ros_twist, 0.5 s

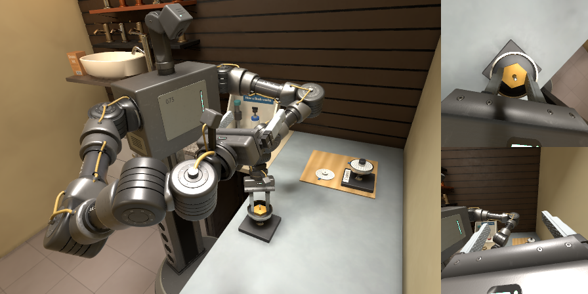R 553 -147 586, -20 97 17, 97 16 19, 110. L 414 60 97, 21 -24 -95, -74 -67 0, 45. Base. Camera 853 -527 803, -63 59 -50, 72 69 -9

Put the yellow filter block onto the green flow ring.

right_twist: {linear: {x: 0.000, y: 0.000, z: 0.000}, angular: {x: 0.00, y: 0.00, z: 0.00}}
right_gripper: {position: 0.110}
left_twist: {linear: {x: 0.000, y: 0.000, z: -0.005}, angular: {x: 0.00, y: 0.00, z: 0.00}}
left_gripper: {position: 0.060}
cmd_vel: {linear: {x: 0.000, y: 0.000}, angular: {z: 0.000}}
